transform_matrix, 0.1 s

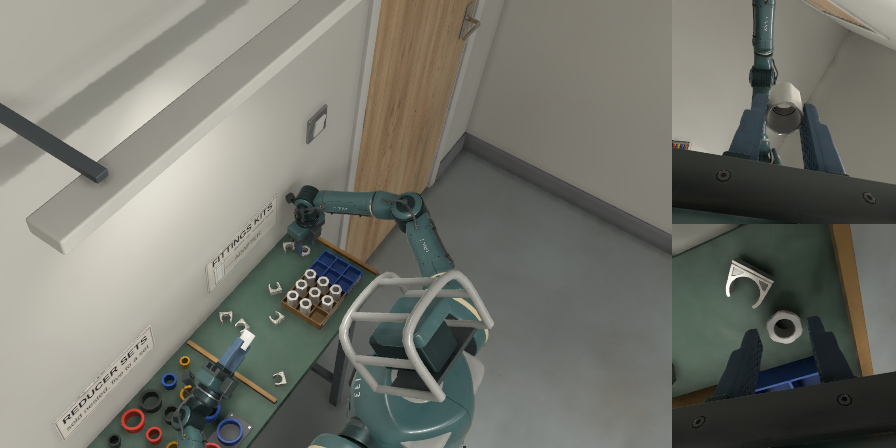R 554 -401 38, 0 0 -100, -13 -99 0, 41. L 443 31 199, -1 -94 34, 21 33 92, 29. Base. Camera -111 683 1764, 29 -55 -78, -83 -55 8
right matrix: 0.991 -0.133 -0.002 0.554 -0.133 -0.991 -0.001 -0.401 -0.002 0.001 -1.000 0.038; gripper: 0.041
left matrix: 0.978 0.210 -0.010 0.443 -0.080 0.328 -0.941 0.031 -0.195 0.921 0.338 0.199; gripper: 0.029
base: 0.000 0.000 0.000

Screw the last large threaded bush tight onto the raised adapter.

right matrix: 0.990 -0.140 0.006 0.554 -0.140 -0.990 0.000 -0.402 0.006 -0.001 -1.000 0.025; gripper: 0.042
left matrix: 0.978 0.210 -0.010 0.443 -0.081 0.329 -0.941 0.031 -0.194 0.921 0.338 0.199; gripper: 0.025
